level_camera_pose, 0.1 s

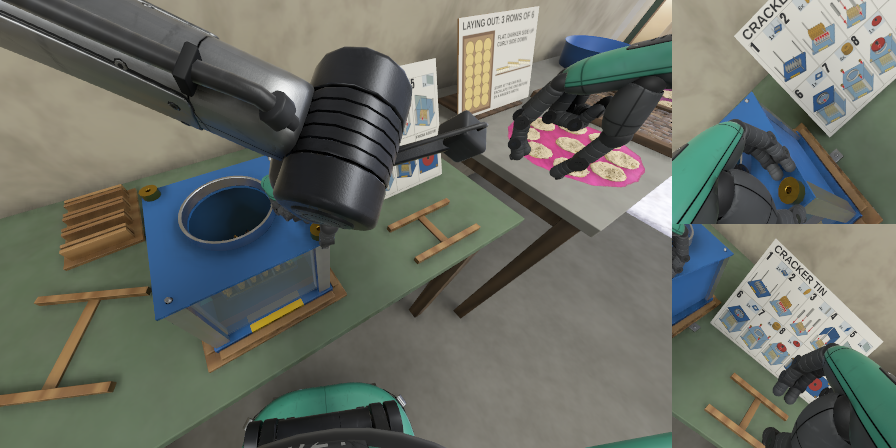R 253 173 243, 0 100 0, -58 0 81, 31, tips 15 24 124, 23 70 125, 7 70 125, -10 40 66, -22 39 59. L -19 262 203, 0 100 0, 37 0 -93, 32, tips 15 -23 125, 24 -70 125, 6 -70 125, -10 -42 64, -21 -38 55. Base. Head -7 42. Camera 473, 2 78 62, 100 -2 0
R563543311500600500442500581031t500500500i500500500m500500500r500500500l500500500 L495566301500600500537500407032t500500500i500500500m500500500r500500500l500500500 B500500500 E500500

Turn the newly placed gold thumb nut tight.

Rl500500499 L495566302500600500537500407032r500500499 E500499
